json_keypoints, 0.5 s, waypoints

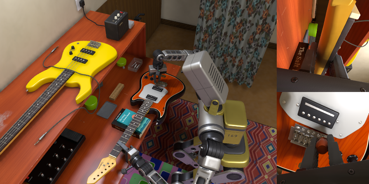R 364 -376 95, 3 6 -100, 95 30 4, 17. L 518 145 85, 78 -63 -1, -3 -5 100, 22. Base. Camera 263 916 1368, 12 -67 -73, -99 -15 -3
{"right": {"points": [360.7, -383.4, 215.0, 346.2, -382.1, 94.4, 381.8, -370.8, 96.1]}, "left": {"points": [424.5, 219.9, 87.1, 517.5, 143.6, 106.4, 518.6, 145.9, 64.4]}, "base": [0.0, 0.0, 0.000]}

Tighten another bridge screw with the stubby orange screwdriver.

{"right": {"points": [368.0, -384.1, 213.0, 359.6, -367.1, 93.6, 380.9, -388.0, 92.9]}, "left": {"points": [424.5, 219.9, 83.0, 517.8, 144.2, 90.7, 518.2, 145.3, 70.7]}, "base": [-0.2, -0.1, 0.000]}
